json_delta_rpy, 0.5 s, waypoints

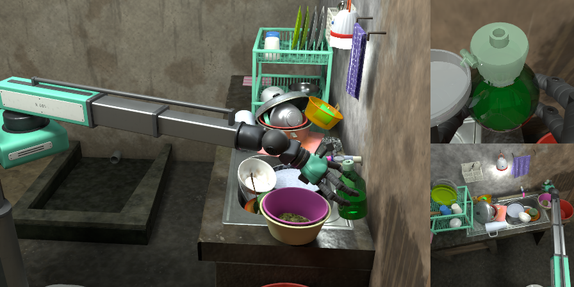R 577 -1003 163, 52 -68 -52, -77 -63 6, 68, tips 18 -43 146, 18 42 146, -18 41 146, -18 -42 146. Camera -441 -1666 883, 57 69 -44, 77 -64 -1

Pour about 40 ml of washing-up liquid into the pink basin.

{"arm": {"position": {"x": -30.7, "y": 4.2, "z": 37.5}, "rotation": {"roll": -15.6, "pitch": 5.4, "yaw": 9.8}, "grip": 0.43, "thumb": {"thumb_x": 0.0, "thumb_y": 10.7, "thumb_z": -1.0}, "index": {"index_x": 0.0, "index_y": -16.6, "index_z": -2.2}, "middle": {"middle_x": 0.0, "middle_y": -19.3, "middle_z": -3.0}, "ring": {"ring_x": 0.0, "ring_y": 18.6, "ring_z": -2.3}}}
